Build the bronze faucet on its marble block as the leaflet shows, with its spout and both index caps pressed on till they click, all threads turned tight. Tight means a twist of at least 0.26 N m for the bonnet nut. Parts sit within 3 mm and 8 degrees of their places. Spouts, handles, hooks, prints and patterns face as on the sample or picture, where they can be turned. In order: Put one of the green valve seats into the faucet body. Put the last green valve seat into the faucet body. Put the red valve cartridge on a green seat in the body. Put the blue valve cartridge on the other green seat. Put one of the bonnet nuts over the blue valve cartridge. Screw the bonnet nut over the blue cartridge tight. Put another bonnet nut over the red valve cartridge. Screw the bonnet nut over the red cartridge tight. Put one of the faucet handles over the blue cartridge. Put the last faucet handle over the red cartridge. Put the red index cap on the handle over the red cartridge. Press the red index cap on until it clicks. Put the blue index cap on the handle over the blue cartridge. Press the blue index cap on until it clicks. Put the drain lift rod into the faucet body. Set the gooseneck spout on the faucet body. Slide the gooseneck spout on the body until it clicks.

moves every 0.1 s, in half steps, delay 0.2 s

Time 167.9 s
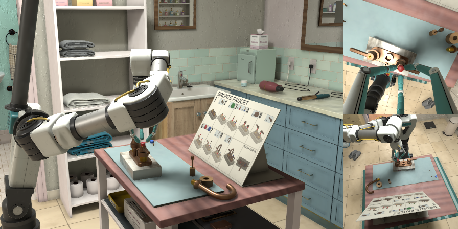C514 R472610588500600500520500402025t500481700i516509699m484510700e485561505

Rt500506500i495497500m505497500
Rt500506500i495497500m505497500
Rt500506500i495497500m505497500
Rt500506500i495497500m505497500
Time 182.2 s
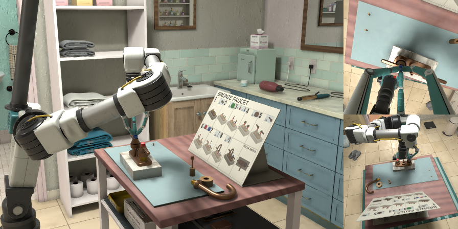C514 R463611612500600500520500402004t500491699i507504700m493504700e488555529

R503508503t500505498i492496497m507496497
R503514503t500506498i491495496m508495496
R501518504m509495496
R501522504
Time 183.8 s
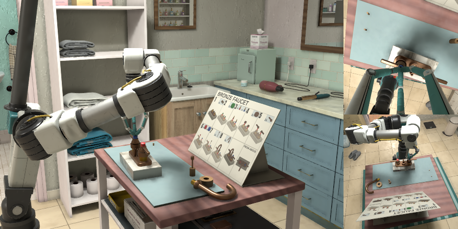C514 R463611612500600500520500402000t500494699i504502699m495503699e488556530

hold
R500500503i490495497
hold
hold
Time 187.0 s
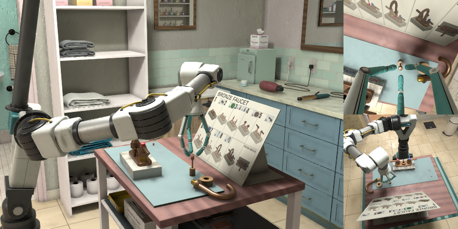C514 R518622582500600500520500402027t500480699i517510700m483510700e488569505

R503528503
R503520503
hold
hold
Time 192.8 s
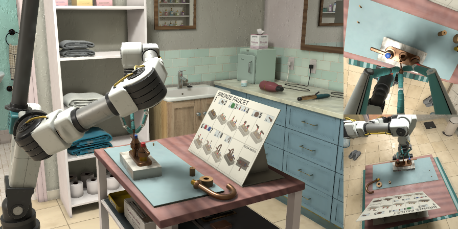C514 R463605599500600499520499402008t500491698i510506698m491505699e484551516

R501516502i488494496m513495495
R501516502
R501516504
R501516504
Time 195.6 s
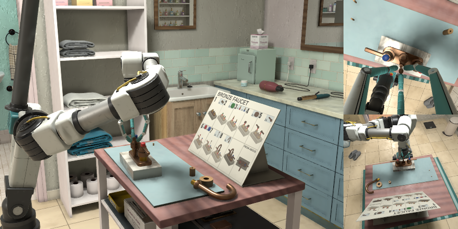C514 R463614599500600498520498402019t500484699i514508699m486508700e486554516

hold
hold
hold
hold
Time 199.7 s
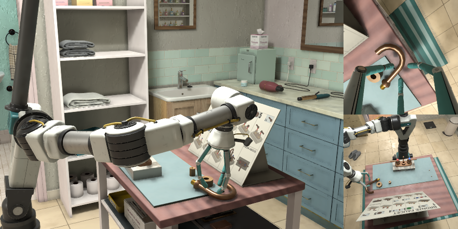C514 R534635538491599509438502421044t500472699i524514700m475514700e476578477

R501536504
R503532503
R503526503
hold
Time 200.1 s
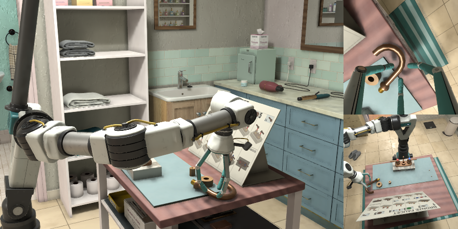C514 R534639538491599509438501421044t500472699i524514700m475514700e476579477

R501510502
hold
hold
hold
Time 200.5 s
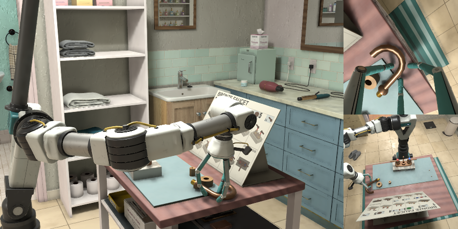C514 R534642538491599509438501421044t500472699i524514700m475514700e475580477

Rt500502500i497498500m503498500
Rt500508500i492495500m508496500
Rt500511500i489493500m511494500
Rt500511500i489494500m511494500
Rt500504500i495497499m505497499
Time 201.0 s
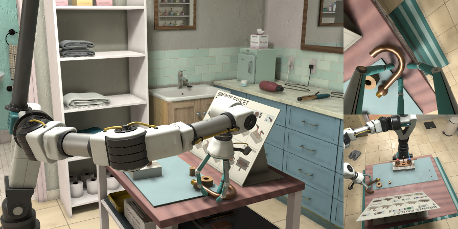C514 R534642538491599509438502421041t500473699i523513700m476514700e475580476

Rt500507498i489494496m509494497
Rt500523490i470482484m529482485
Rt500538481i454473471m546473472
Rt500543478i450469466m550470467
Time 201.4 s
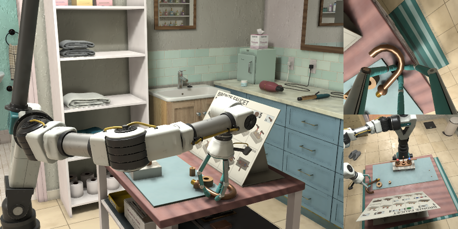C514 R534642538491599509438502421023t500482700i514508700m485509700e475580476

Ri453468468m547470469
Rt500540480i456466469
Rt500540481i457466470m544468470
hold
hold
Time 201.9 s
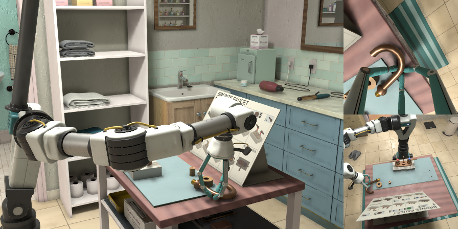C514 R534642538491599509438501421015t500485697i508509697m490509698e475580476

R503484503i458465470
R501466504501502502500
R500446506504514505500
R495434507508528509500t500541480i458465470m543468471e479480478
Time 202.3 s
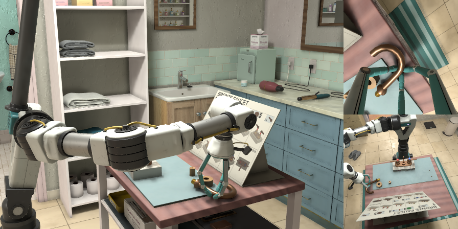C514 R534641538490599509438501421015t500484698i509509698m490509698e475580477

R492432509512546514500
R486434514514556520500
R480442520515562524500i459465470m542468471
R477446525515564527500
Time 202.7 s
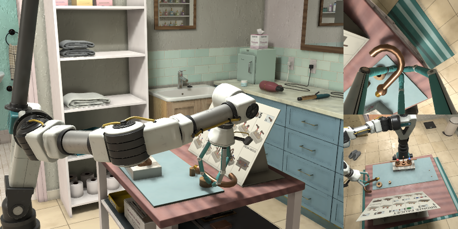C514 R533630539488598516425501434015t500483698i509508698m490508698e475577477

R471450530513566528500
R466454534512564532500i460465471m541469472
R464460538511562535500
R464464538511562538500
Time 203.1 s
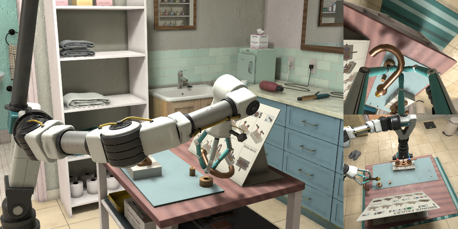C514 R528620544482594530406493466015t500483698i509507697m490507697e474577475

R463468539510560539500
R461470541508560540500
R458472543508558543500i461464472m540468473e469508461
R458472543508556546500
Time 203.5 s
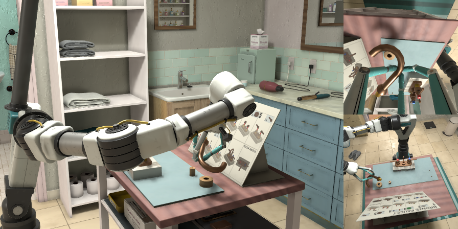C514 R521614551476587544404473500015t500483698i509507698m490507697e472578473

R457474542506554547500
R458474543506552550500
R458474543504552551500t500544479i461465472m538469474
R458474543504550554500
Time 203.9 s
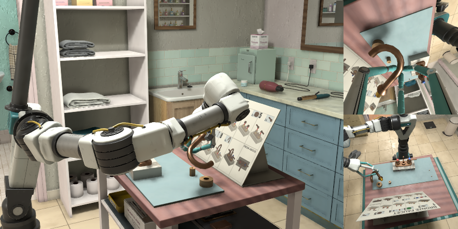C514 R514609558471579555416452525015t500482698i510506698m491507697e469579469

R458474543502548556500
R458476543502546556500
R458476543502542558500i462465472m537468474
R458476543501540560500
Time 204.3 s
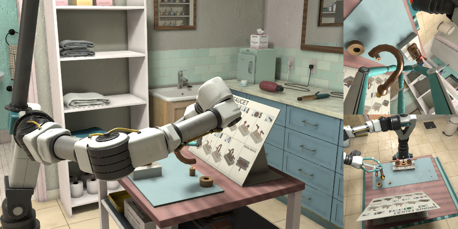C514 R505603567467566567449427546015t500482698i510506698m491506697e467581466

R458476543501538562500
R458476543501536562500i462465473m536468475
R458476543499534564500
R458476543499532567500
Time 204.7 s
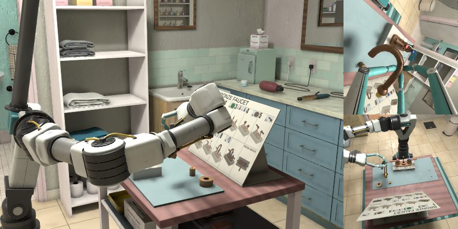C514 R498597575463553576489416553015t500481698i511505698m491506697e464584464

R458476546499530567500
R458476546497528568500i463466473m535468475
R457476545497524568500
R457476545499522569500
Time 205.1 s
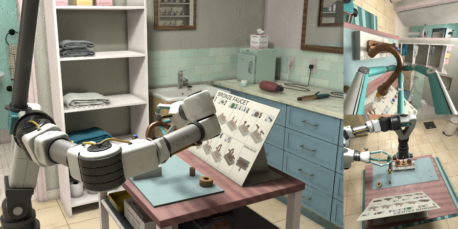C514 R490592582460538583531420552015t500481698i511505698m491506697e462586461

R457478545499520569500t500545478i463466474m534468476
R457476545497518571500e470510473
R458476546497514571500e472508476
R456478547497510571500m533467476e475508479
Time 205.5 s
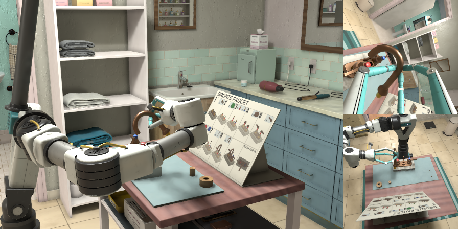C514 R482587590459523588566440546015t500481698i511505698m490506697e460588459

R455484549498508562500e480510483
R455494549499506551500e481510484
R466512537499502533500i464466475m532467477
R481526524
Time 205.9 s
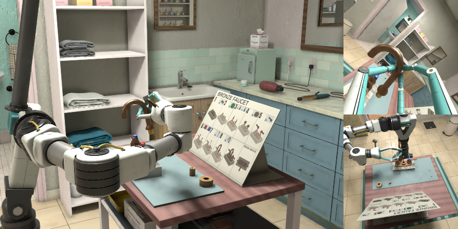C514 R475582598459508591586471542015t500481698i511504698m490506697e459588459

R493528511
R500516506
hold
Rm531466477
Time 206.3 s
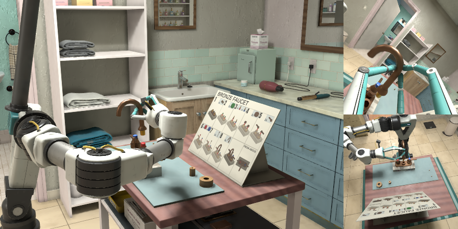C514 R471585601459504591589481541015t500481698i511504698m490505697e460589459

hold
hold
R503516503498502504500
R504530505498502507500i466467476
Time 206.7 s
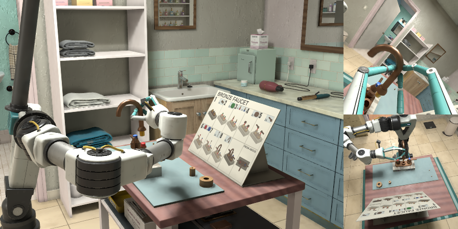C514 R471585602459504591589480541016t500480698i510504697m490505697e460589459

R505546503499502511500
R504554505499502511500
R501550502
R498542501498500504500
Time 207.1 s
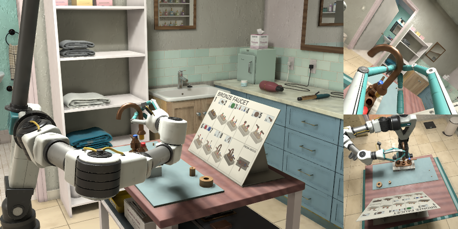C514 R471589602459503591590484541016t500480698i511504697m490505697e459590459

R496532501
R496526501
R497518503
hold
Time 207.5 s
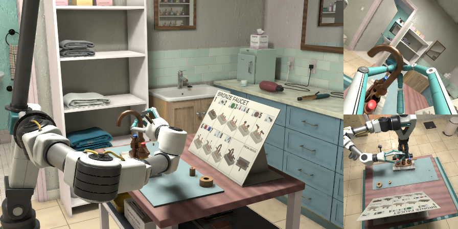C514 R471596601459502591591487540016t500480698i511504697m490505697e459592459

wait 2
R503504503
R504504502t500547477m531467477
R505506503498498501500
R505506503
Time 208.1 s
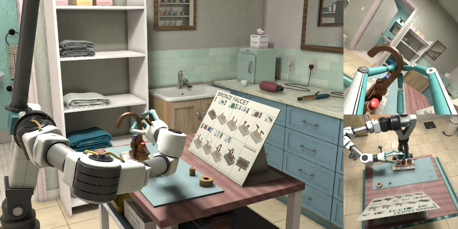C514 R470598601459502591590487540016t500480698i511504697m490505697e459592458

R505510503
R503512503
R503516503
R503516503
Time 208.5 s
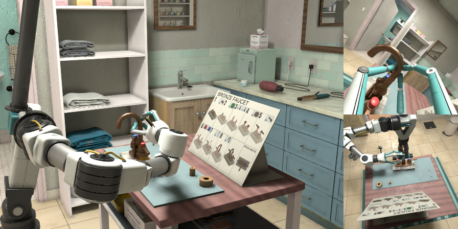C514 R471598601459502591590487541016t500480698i511504697m489504697e459592459

R503518503
R503518503
R500518503
R501516504
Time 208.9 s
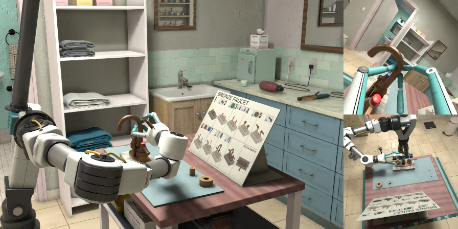C514 R471601601459502591590487541016t500480698i511504697m489504697e460593459

R503512503
R503508503
hold
hold
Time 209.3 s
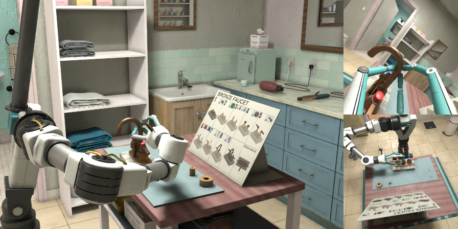C514 R471603601459502591590487541016t500480698i511504697m489504697e460593459

hold
Rt500525491i481484491m517485491
Rt500499500i500500501m500500501
Ri501500500m499500500
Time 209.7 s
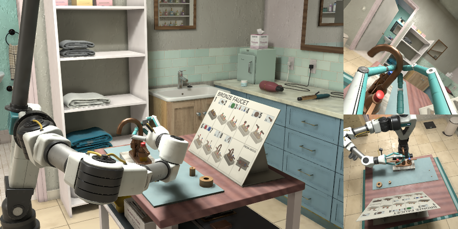C514 R471603601459502591590487541016t500480698i511504698m489505697e460593459

Rt500498500m499500500
Rt500499500i501500499m499500499
Rt500499499i502501499m498500499
Rt500493500i511507500m489507500
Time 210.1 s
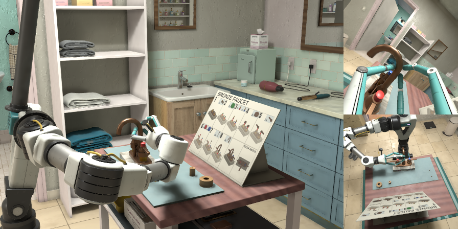C514 R471603601459502591590487541021t500477698i512505698m487506698e460593459

Rt500491501i511508501m490507501
hold
Rt500497501i503504501m497503501
Rt500501501i501502501
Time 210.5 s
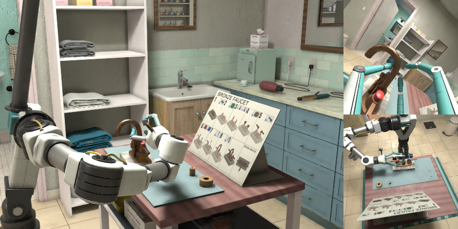C514 R471603601459502591590487541042t500468699i522511698m478512698e460593459

Rt500503501
Rt500504500
hold
Rm499500500
Rt500501500
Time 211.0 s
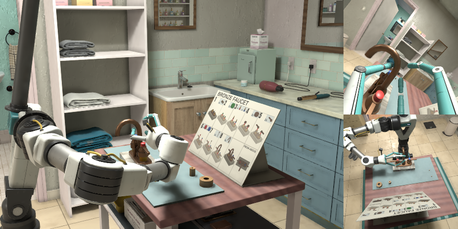C514 R471603601459502591590487541045t500469700i524514699m476514699e460593459

hold
hold
R508500491
R513498478
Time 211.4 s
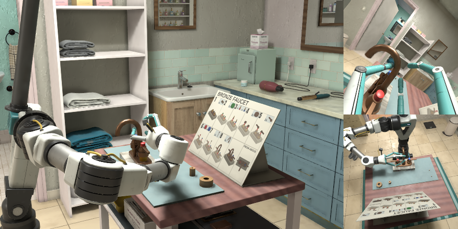C514 R471603601459502591590487541044t500471700i524514700m476514699e460593459

R519494463
R524488454
R529470444
R532450439
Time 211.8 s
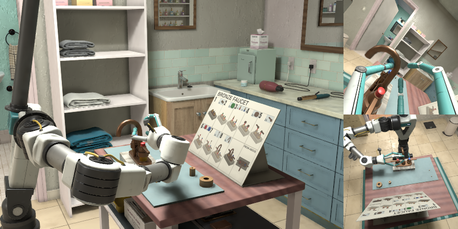C514 R472603598459502591590487541044t500471700i524514700m475514699e458593458

R532432439
R529426444500498500500
R525436458
R517452470
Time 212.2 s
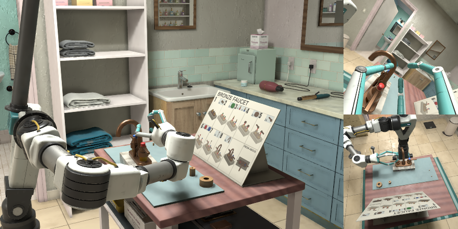C514 R477595588459503591590487541044t500471700i524514700m475514699e453593454

R510474484
hold
hold
hold
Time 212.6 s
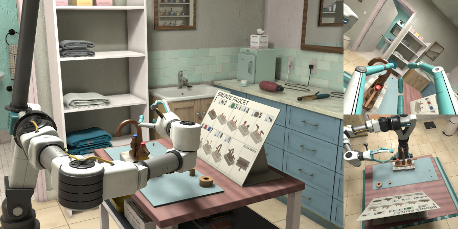C514 R480586581458503591590487542044t500472700i524514700m475514699e451593453

hold
R502492506502500496500t500502500i498499500m502499500
R501482507501500489500t500508498i491494498m509495498
R498476510498498470500t500502500i498498500m502499500
R496476511497496450500i501501500
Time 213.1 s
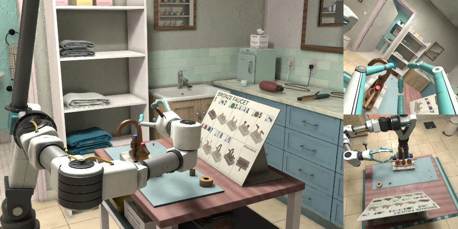C514 R480585581458502591590487542044t500472700i524514700m475514699e451593453

R494478515497492434500
R493482519498490426500
R492486522495486423500e510476505
R490488522495482423500e511472507
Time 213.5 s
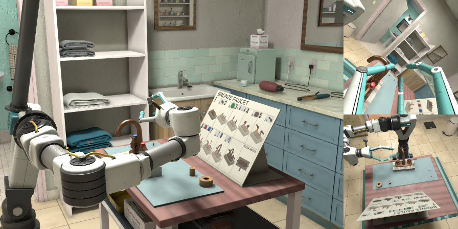C514 R479581582458513590583466544038t500474700i522513699m478512699e453591454

R491488523495478423500e512468511
R489492525493474424500e516466515
R489494525492470426500e518464521
R488494526492466428500e520462520
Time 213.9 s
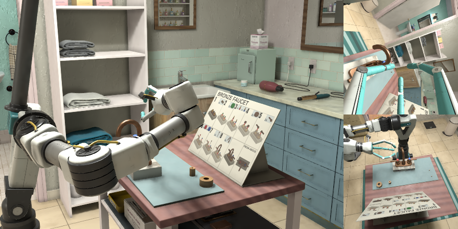C514 R478580585461534585556435552039t500474700i523513699m478513699e458585458

R488496526492462428500e518456524
R488496526492460431500e516454525
R488496526490456432500e519452531
R488498526488454437500
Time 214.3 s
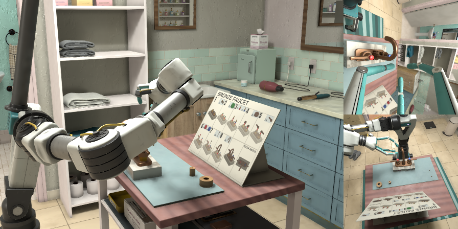C514 R476580588465554576514422562039t500474700i523513699m478513699e464578464

R488498526487450438500
R488498526486448441500
R486498527486446444500
R486500527486444446500
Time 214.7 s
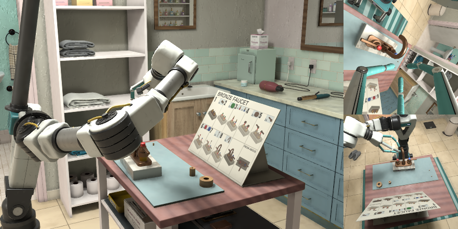C514 R474581591470572563467430564039t500474700i523513699m478513699e470569473

R488500529483442449500
R486500527480440452500
R488502529480436454500
R488504529478434458500e505444559
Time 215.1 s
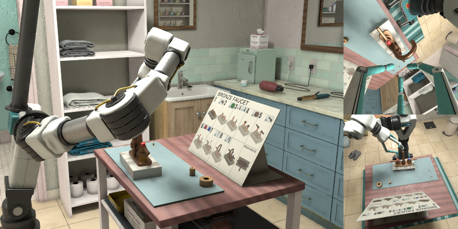C514 R472581594478585548429452551039t500474700i523513699m478513699e475560484

R486506527476434463500e503446563
R486506527475434464500e500446565
R488510526473432468500
R489512525473430471500
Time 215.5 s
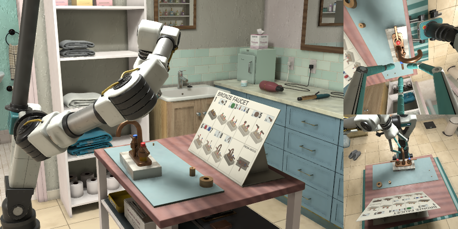C514 R470582597486595529405479524039t500474700i523513699m478513699e478551498

R491516523472432476500
R493518519473440481500
R496522514480456488500
R498526510489474493500
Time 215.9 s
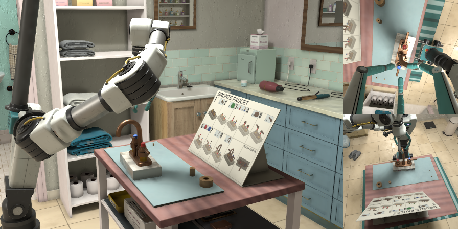C514 R469584599494599512401495491039t500474700i523513699m478513699e480545512

R500522506
R500514503499496498500
hold
hold
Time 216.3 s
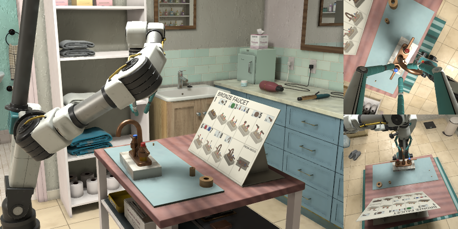C514 R468587601500600500406500467039t500474700i523513699m478513699e481544518

hold
R503516503500496500500
R504532505500492500500
R504548505498488501500
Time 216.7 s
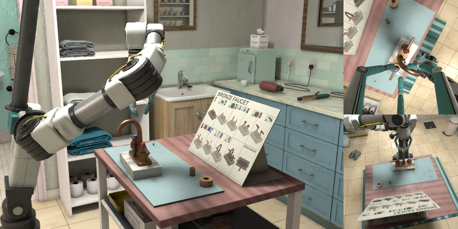C514 R468588600500600500406500466039t500474700i523513699m478513699e481544518

R503556503498486501500e503512479
R503560503
R500562503500494500500
R500558503
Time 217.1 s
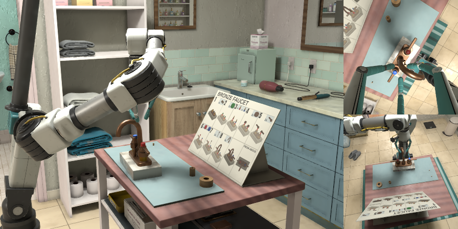C514 R468594600500600500408500460039t500474700i523513699m478513699e483547518

R503552503
R503542503
R501534504
R501522504
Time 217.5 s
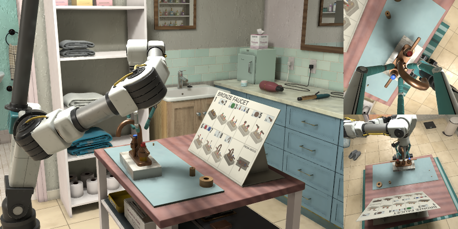C514 R468604600500600500409500458039t500474700i523513699m478513699e484551517

hold
hold
hold
Rt500506500i496497500m504498500
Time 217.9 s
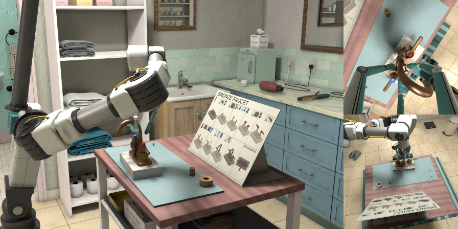C514 R468608600500600500409500458039t500474700i523513699m478513699e485553516

Rt500512500i491494500m509495500
Rt500512500i490494500m510495500
Rt500506500i491495500m508495500
Rt500501500i496498500m504498500
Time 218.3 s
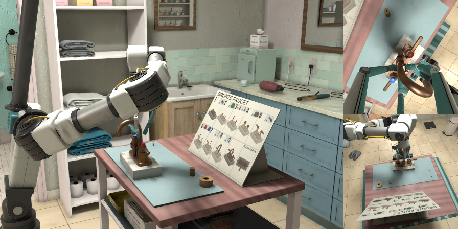C514 R468608600500600500409500458025t500483700i517510699m483510699e485553516

Rt500506498i495497498m505497498
Rt500517494i483490493m517491493
Rt500525489i473484486m527484486
Rt500524490i472484486m527484486
